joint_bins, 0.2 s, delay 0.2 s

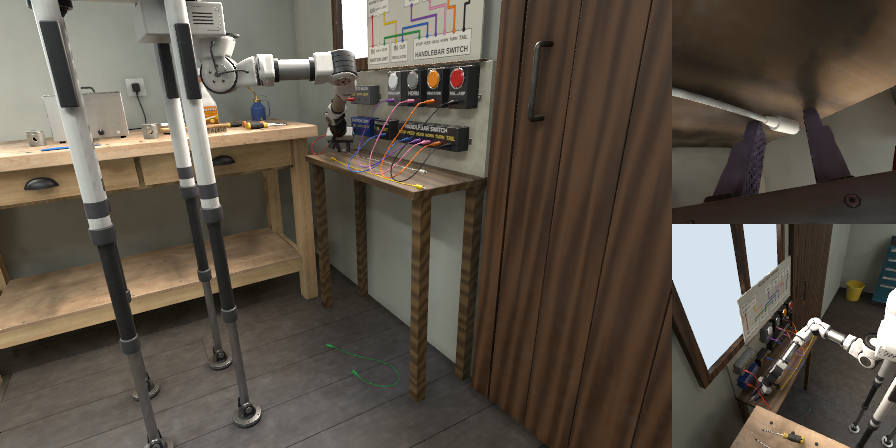R joints 26 93 -117 97 52 -27 53, 821 280 776, 47 51 -72, -74 68 0, 32. Torso joints 615. Base. Camera -113 -1271 1061, 46 82 -33, 86 -50 -5

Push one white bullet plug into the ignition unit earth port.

128 128 128 128 128 128 128 0 128 128 128 128
